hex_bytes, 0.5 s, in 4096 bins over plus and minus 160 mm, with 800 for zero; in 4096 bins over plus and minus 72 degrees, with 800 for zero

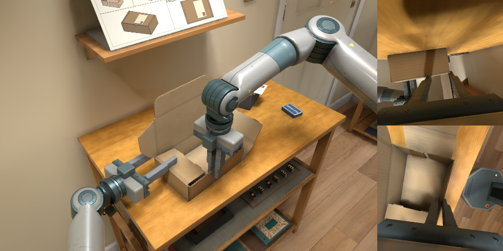R 58 619 563, -2 100 2, 74 3 -67, 13. L -88 584 596, 65 12 75, -76 0 65, 56. Base. Camera 668, -2 62 78, 100 3 0

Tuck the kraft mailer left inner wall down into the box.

7EA7EF69180180B7BCCED80080080080080080091F800800800
